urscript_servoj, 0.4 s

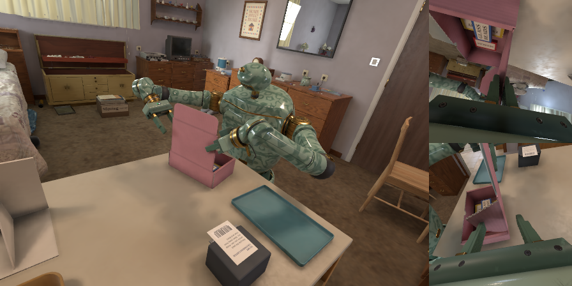R joints 115 49 -72 88 -75 89 -76, 616 -146 171, -1 80 -60, 100 1 0, 62. L joints 107 37 -61 90 -89 88 -62, 616 63 168, 0 -79 -61, 100 1 0, 7. Torso joints 93. Base. Camera 1215 465 550, -75 -49 -45, -59 80 13
servoj([2.0025, 0.8563, -1.2531, 1.5291, -1.3136, 1.5456, -1.3309]) # right
rq_move(111) # right
servoj([1.8761, 0.6443, -1.0615, 1.5621, -1.5586, 1.5274, -1.0847]) # left
rq_move(238) # left
set_torso([0.093])
set_base([0.000, 0.000, 0.0000])

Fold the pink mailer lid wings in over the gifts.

servoj([1.9978, 0.7846, -1.2489, 1.5305, -1.3247, 1.4909, -1.2521]) # right
rq_move(203) # right
servoj([1.8750, 0.6442, -1.0606, 1.5661, -1.5603, 1.5226, -1.0776]) # left
rq_move(255) # left
